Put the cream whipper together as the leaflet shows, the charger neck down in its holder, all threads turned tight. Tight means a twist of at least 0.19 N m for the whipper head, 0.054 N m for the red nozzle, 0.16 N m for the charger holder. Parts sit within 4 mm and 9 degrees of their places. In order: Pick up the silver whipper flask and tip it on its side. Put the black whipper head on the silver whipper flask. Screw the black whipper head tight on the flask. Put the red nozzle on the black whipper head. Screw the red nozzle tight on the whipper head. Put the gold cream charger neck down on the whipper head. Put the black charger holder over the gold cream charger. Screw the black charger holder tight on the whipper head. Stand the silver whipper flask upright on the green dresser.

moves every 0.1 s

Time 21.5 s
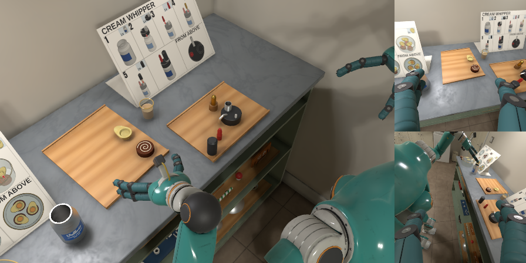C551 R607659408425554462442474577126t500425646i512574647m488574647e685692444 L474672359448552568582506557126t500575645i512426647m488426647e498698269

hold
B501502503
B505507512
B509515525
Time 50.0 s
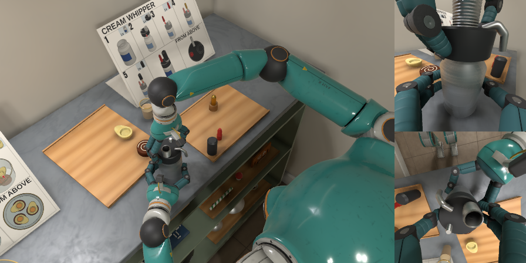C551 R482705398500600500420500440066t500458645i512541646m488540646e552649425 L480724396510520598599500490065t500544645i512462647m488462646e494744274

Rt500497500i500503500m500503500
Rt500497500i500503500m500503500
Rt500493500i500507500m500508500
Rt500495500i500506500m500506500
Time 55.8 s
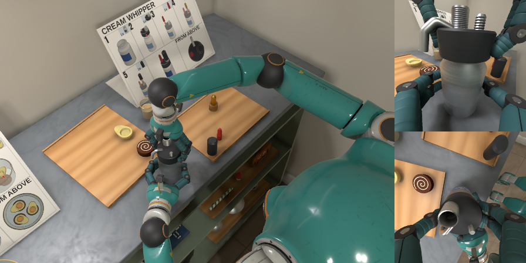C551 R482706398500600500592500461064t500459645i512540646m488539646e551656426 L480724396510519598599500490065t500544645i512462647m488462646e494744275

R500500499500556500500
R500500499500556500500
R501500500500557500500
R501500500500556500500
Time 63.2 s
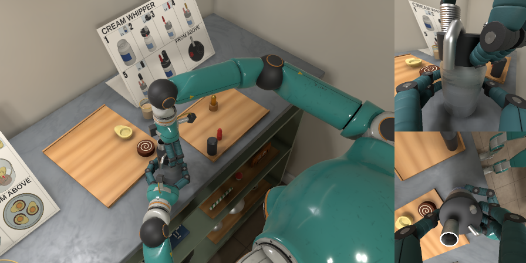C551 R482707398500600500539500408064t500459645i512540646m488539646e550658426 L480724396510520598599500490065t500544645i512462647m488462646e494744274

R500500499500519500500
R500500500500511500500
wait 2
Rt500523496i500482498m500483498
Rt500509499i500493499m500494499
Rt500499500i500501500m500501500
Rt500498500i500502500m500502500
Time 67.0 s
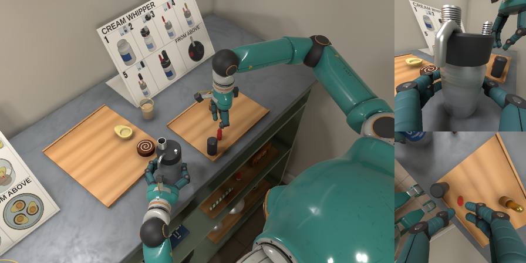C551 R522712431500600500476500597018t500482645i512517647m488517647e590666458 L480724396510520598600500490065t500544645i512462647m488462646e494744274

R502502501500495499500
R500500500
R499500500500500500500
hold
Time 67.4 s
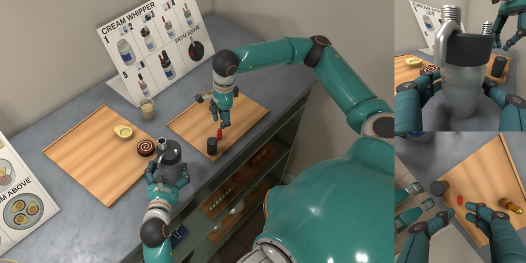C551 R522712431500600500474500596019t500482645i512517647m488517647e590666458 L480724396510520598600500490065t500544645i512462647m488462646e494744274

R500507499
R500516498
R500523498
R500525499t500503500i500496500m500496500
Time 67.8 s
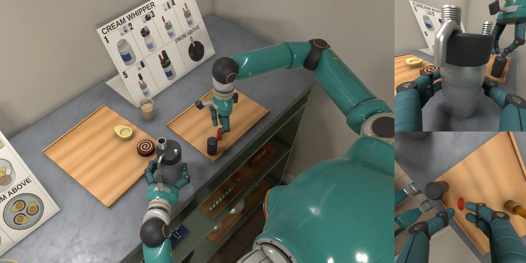C551 R522719431500600500474500596019t500482645i512517647m488517647e590669458 L480724396510520598600500490065t500544645i512462647m488462646e494744274

R500522500t500505500i500494500m500494500
R500516500t500505500
R500509500t500505500i500494500m500494500
Rt500505500i500494500m500494500
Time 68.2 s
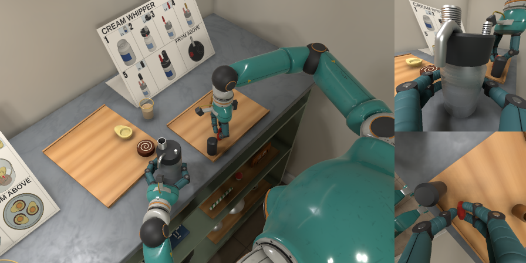C551 R522725431500600500474500596009t500486646i512512647m488512647e591673458 L480724396510520598600500490065t500544645i512462647m488462646e494744274

Rt500500499i500499500m500497500
Rt500503498i500497498m500498498
Rt500506497i500495497m500496497
Rt500506498i500496498m500498498
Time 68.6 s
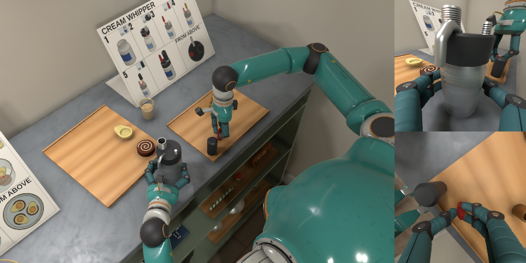C551 R522725431500600500474500596006t500487645i512510647m488510646e591673458 L480724396510520598600500490065t500544645i512462647m488462646e494744274

R499499500
R499489500500497500500
R499475500500493500500m500497499
R497460498500487500500
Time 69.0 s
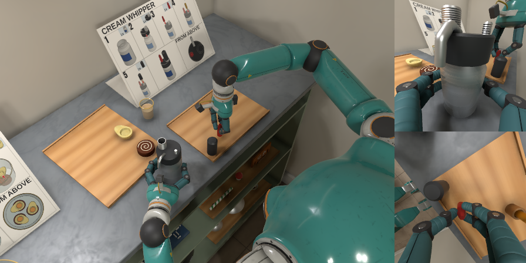C551 R521718431500600500467500594006t500488645i512511647m488510646e590671458 L480724396510520598600500490065t500544645i512462647m488462646e494744274

R494450495500481500500
R485449487500473500500m500496499e481463489
R476451480500467500500e473459483
R470456474501463499500e469460477
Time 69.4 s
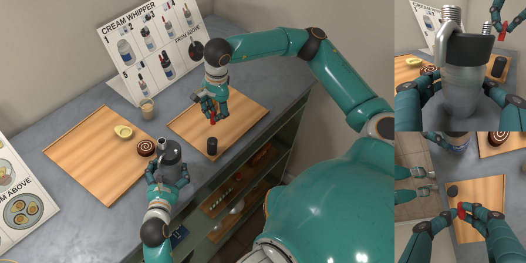C551 R514696424500600500430500572006t500488645i512511647m488510647e583656454 L480724396510519598600500490065t500544645i512462647m488462646e494744274

R467461471501461499500i500495498e467464472
R465470466500460500500e464472468
R464480460500459500500e461483465
R464490457500460500500
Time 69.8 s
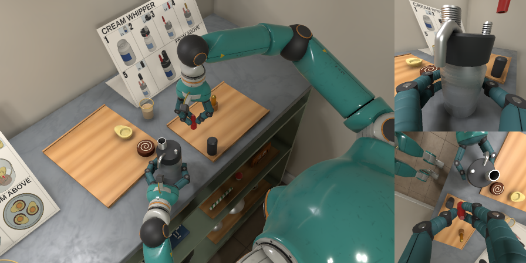C551 R499685408501600500402501519006t500488645i512510647m488510647e567644439 L480724396510520598600500490065t500544645i512462647m488462646e494744274

R467498458500464501500
R475501467500472501500
R483501477500481501500
R490501488500490500500
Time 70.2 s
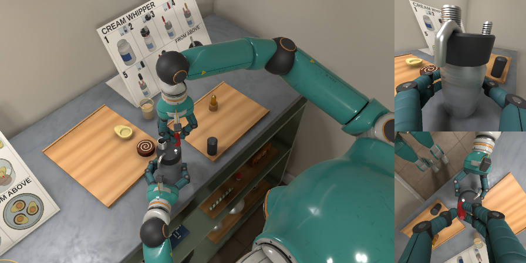C551 R489685395500600500402500482006t500488645i512510647m488510647e555644427 L480724396510520598600500490065t500544645i512462647m488462646e494744275

R496501497500496500500
hold
R501500501
R500501500
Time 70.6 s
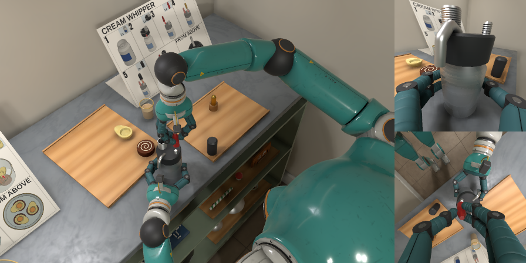C551 R489685395500600500402500480006t500488645i512510647m488510647e554644426 L480724396510520598600500490065t500544645i512462647m488462646e494744274

R499507500
R498515500
R498516501
R499513500
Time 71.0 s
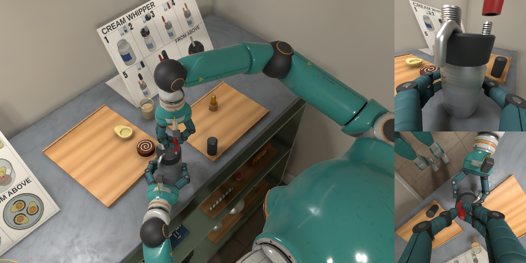C551 R488690395500600500402500481006t500488645i512510647m488510647e553647427 L480724396510520598600500490065t500544645i512462647m488462646e494744275

R500510500
R500508500
hold
R500502500
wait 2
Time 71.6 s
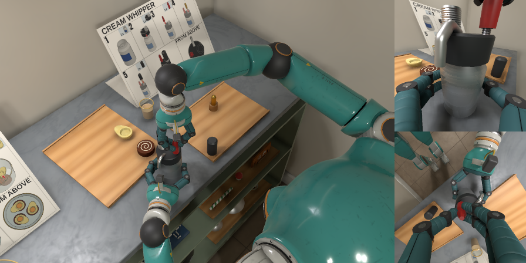C551 R488693395500600500402500481006t500488645i512510646m488510647e553649428 L480724396510520598600500490065t500544645i512462647m488462646e494744274

R500501500500513500500
R500501499500529500500
R500501499500543500500
R499501499500553500500
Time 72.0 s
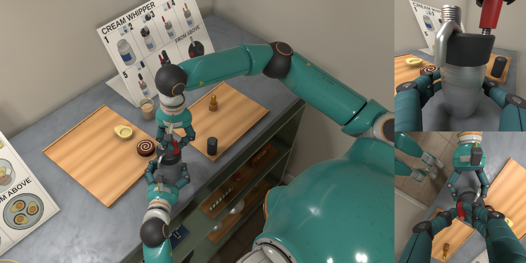C551 R488693395500600500402500519006t500488645i512510646m488510647e554648427 L480724396510520598600500490065t500544645i512462647m488462646e494744274

R499501499500558500500
R499501500499559500500e502490498
R499501500499558501500
R499501500500559500500
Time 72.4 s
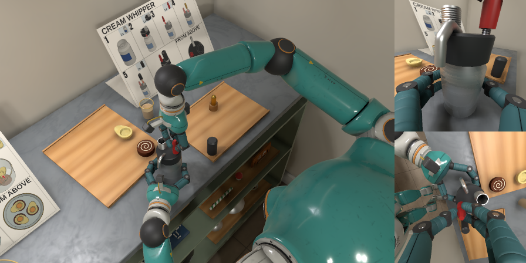C551 R488693394500600500451500587005t500488645i512510646m488510646e554644427 L480724396510520598600500490065t500544645i512462647m488462646e494744275

R499501500500559500500
R499501500500559500500
R499501501500559500500
R499500501499559500500
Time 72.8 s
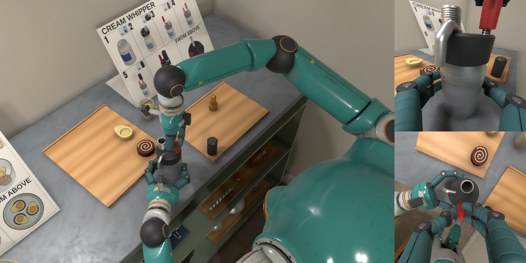C551 R488693394500600500525500597005t500488645i512510646m488510646e555641425 L480724396510520598600500490065t500544645i512462647m488462646e494744275

R499500501500559500500
R499501501500558500500
R499501502500559501500
R500500502500559501500e503487496
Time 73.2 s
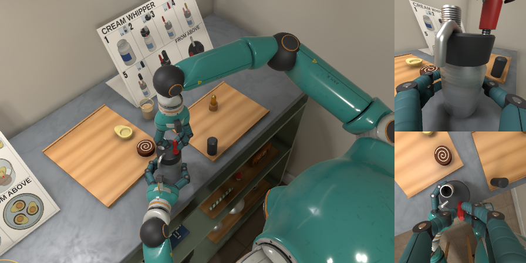C551 R487693395500600500595500531005t500488645i512510646m488510646e555638424 L480724396510520598600500490065t500544645i512462647m488462646e494744275

R500500502499558500500t500505498i500497499
R500500502499558500500
R500501502500559500500
R501501501500559500500
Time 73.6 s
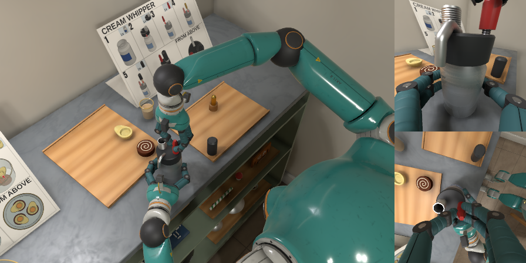C551 R487693395500600500585500447006t500488645i512510646m488510647e557634422 L480724396510520598600500490065t500544645i512462647m488462646e494744274

R501500501500559500500
R501500501499559500500
R501501501499559500500e503487492
R501500501500559500500
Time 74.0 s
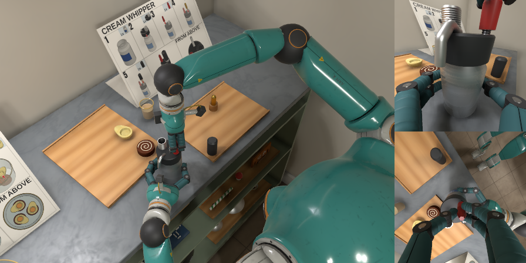C551 R488693395500600500523499403006t500488645i512510646m488510647e558629419 L480724396510520598600500490065t500544645i512462647m488462646e494744274

R501500500500558500500
R501500500500556501500
R501500500500548501500
R500500500500536500500t500504499i500497499m500497499
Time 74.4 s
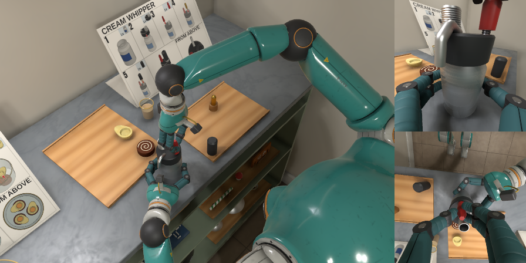C551 R488693395500600500437500423006t500488645i512511647m488510647e559624416 L480724396510520598600500490065t500544645i512462647m488462646e494744274

R500500500500520500500t500501500i500499500m500499500
R500500500500507500500t500499500i500501500m500501500
Rt500498500i500502500m500502500
Rt500497500i500504500m500503500
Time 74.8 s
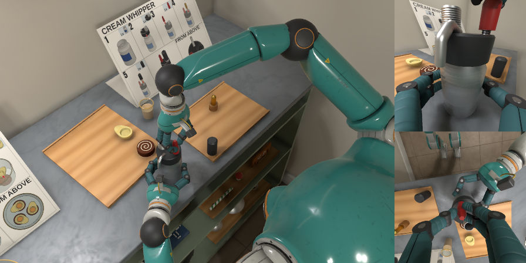C551 R488693395500600500424500435008t500487645i512512647m488511647e559623414 L480724396510520598600500490065t500544645i512462647m488462646e494744274

Rt500496500i500504500m500504500 Lt500472495i500523494
Rt500498500
R500500500500499500500i500502500m500503500
R500500500500490500500t500499500
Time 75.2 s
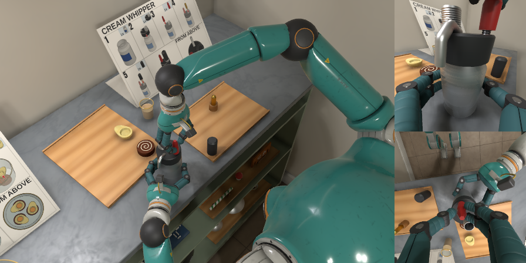C551 R488693395500600500424500435015t500484645i512515647m488515647e559623415 L480724396510520598600500490065t500544645i512462646m488462646e494744274

R499500501500477500500i500501500
R499500501500463500500
R499500500500451500500
R499501500500446499500
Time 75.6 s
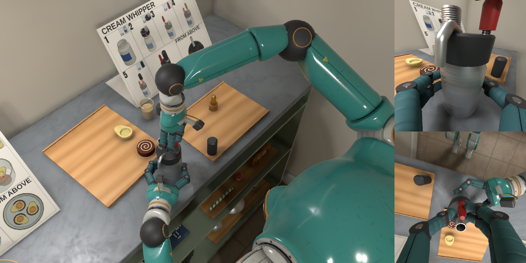C551 R488693396500600500457500410017t500483645i512516647m488516647e559626418 L480724396510520598600500490065t500544645i512462646m488462646e494744274

R499501500501445499500
R498500499501445500500
R498500499500445500500
R499501500500444500500
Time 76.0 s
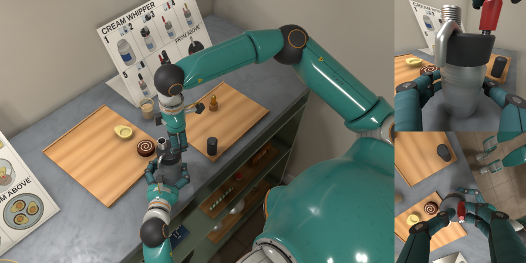C551 R487693395500600500537500407017t500483645i512516647m488516647e557631421 L480724396510520598600500490065t500544645i512462646m488462646e494744274

R499501500501444500500
R499500499501445500500e498507503
R500500498500446499500
R500500499500445500500
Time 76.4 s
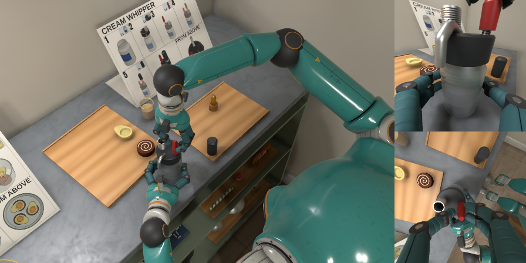C551 R487693395500600500597500475017t500483645i512516647m488516647e556635423 L480724396510520598600500490065t500544645i512462646m488462646e494744274

R500501499500445500500
R500500499501445500500
R500500499501444500500
R500500499500445500500
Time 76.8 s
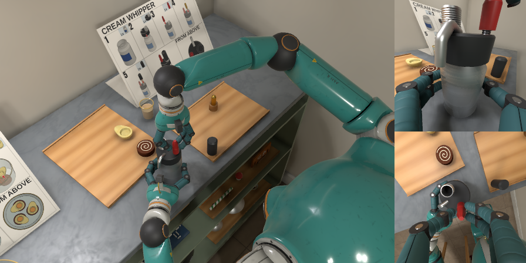C551 R487693395500600500584500554017t500483645i512516647m488516647e555640425 L480724396510520598600500490065t500544645i512462646m488462646e494744274

R501500499500445499500
R501500500500445500500
R501500500500445500500
R501501500501445500500e499505502
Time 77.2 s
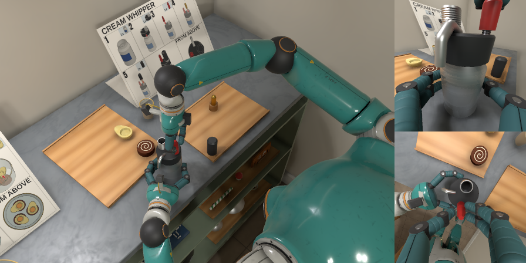C551 R488693394500600500527500596017t500483645i512516647m488516647e555643426 L480724396510520598600500490065t500544645i512462646m488462646e494744274

R500500500501445500500
R501500500500445500500
R501500500500445500500t500502500i500497500m500497500
R500501501500453500500t500505500i500495500m500494500
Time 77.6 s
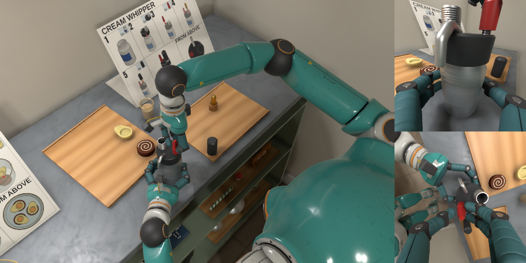C551 R488693394500600500439500579016t500483645i512516647m488516647e554646427 L480724396510520598600500490065t500544645i512462646m488462646e494744275

R500500501501464500500i500495500
R500500500500479500500t500505500i500494500m500494500
Rt500499500i500494500m500494500
Rt500501499i500498499m500498499
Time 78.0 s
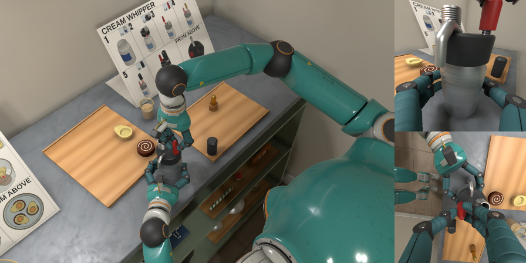C551 R488693395500600500415500553007t500487646i512511647m488510648e554647427 L480724396510520598600500490065t500544645i512462646m488462646e494744275

Rt500505498i500497498m500497498
Rt500509496i500496497m500495497
Rt500510496i500494497m500494497
R500500500500501500500
R500500500500511500500t500508497m500494497
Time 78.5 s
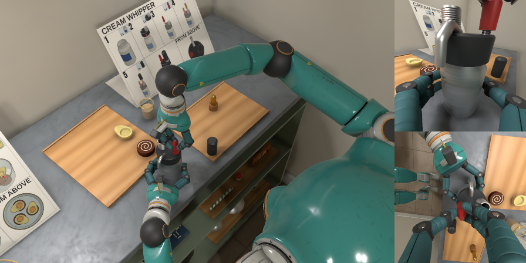C551 R488693395500600500416500554005t500488645i512510646m488509646e554647427 L480724396510520598600500490065t500544645i512462646m488462646e494744274

R499500500500524500500
R499500500500539500500e502492498
R499499499500552500500
R499499500500558500500
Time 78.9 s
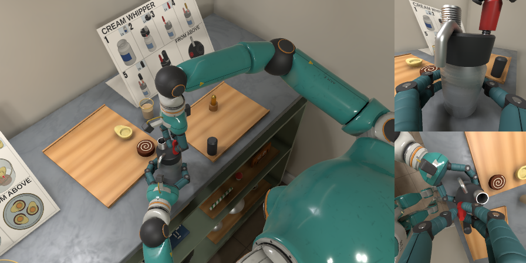C551 R488694394500600500457500590005t500488645i512510646m488509646e554645427 L480724396510520598600500490065t500544645i512462646m488462646e494744275

R499500500499559500500
R499499500499559500500
R498499501500559500500
R499499501500560500500
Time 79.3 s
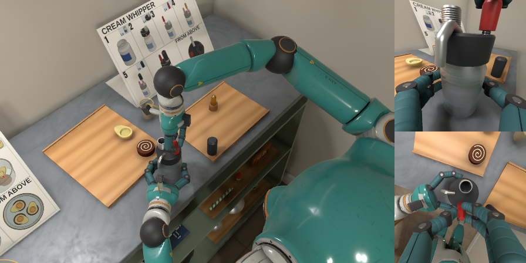C551 R488694394500600500532500595005t500488645i512510646m488509646e555642425 L480724396510520598600500490065t500544645i512462646m488462646e494744274

R499500501500559500500
R499499501500559500500e504488496
R499499501500559500500
R500499502500559501500
